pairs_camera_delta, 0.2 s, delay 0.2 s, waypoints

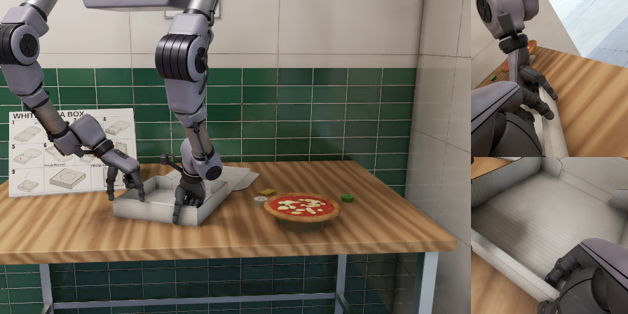R -168 175 1310, -33 94 -5, 10 9 99, 0, tips 16 41 124, 22 60 123, 5 47 66, -12 45 58, -28 40 51. L -310 112 1325, 6 97 24, -99 2 16, 54, tips 15 1 125, 25 -93 126, 5 -43 74, -11 -40 66, -27 -38 59. Base. Camera 506, 0 -97 -24

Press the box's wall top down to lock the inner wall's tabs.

R: position x=+0 y=+6 z=-1 rotation rx=-1.0 ry=-0.7 rz=-0.1 grip=+1 thumb thumb_x=+6 thumb_y=+41 thumb_z=-25 index index_x=-3 index_y=-33 index_z=-20 middle middle_x=+0 middle_y=-1 middle_z=-1 ring ring_x=+0 ring_y=+0 ring_z=+0 little little_x=+0 little_y=+0 little_z=+0 | L: position x=+2 y=-2 z=-4 rotation rx=+0.4 ry=-4.2 rz=-2.0 grip=-9 thumb thumb_x=+0 thumb_y=-10 thumb_z=-1 index index_x=-1 index_y=+10 index_z=-1 middle middle_x=+0 middle_y=+0 middle_z=+0 ring ring_x=+0 ring_y=+0 ring_z=+0 little little_x=+0 little_y=+0 little_z=+0 | base forward=+0 left=+0 turn_left=+0.0
